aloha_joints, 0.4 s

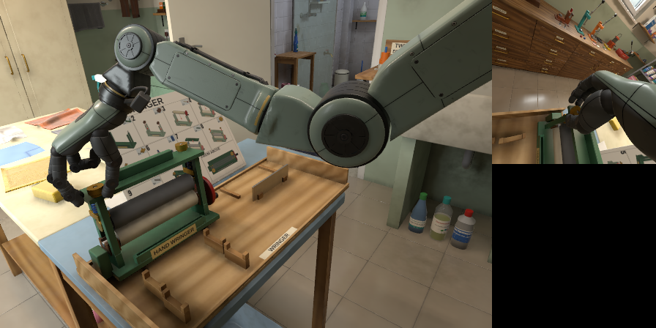R joints 35 41 71 22 -81 -34, 716 -331 985, 0 0 -100, 100 4 0, 30, tips 20 38 147, 31 85 150, 9 89 150, -14 49 79. Torso joints 692. Base. Camera 540 223 1282, -16 -88 -45, -98 20 -4
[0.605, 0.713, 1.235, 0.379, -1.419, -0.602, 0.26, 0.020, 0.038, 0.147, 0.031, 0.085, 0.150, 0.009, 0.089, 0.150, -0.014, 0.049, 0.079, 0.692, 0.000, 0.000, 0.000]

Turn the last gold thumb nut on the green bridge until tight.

[0.540, 0.740, 1.184, 0.345, -1.377, -0.554, 0.25, 0.014, 0.036, 0.147, 0.031, 0.085, 0.150, 0.008, 0.084, 0.150, -0.014, 0.049, 0.079, 0.692, 0.000, 0.000, -0.003]
